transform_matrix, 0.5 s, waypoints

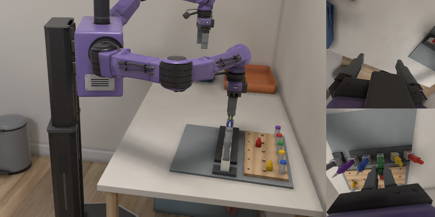R 531 -221 955, 0 0 -100, 22 98 0, 20. L 501 241 1102, 0 0 -100, 0 -100 0, 94. Base. Camera 115 -1522 1506, 11 92 -38, 99 -11 4
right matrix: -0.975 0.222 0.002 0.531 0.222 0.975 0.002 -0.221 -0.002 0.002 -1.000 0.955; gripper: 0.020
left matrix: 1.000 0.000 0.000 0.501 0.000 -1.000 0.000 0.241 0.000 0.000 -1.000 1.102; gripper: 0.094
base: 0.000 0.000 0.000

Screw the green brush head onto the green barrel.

right matrix: -0.942 0.334 0.008 0.532 0.334 0.942 -0.009 -0.220 -0.011 -0.006 -1.000 0.935; gripper: 0.000
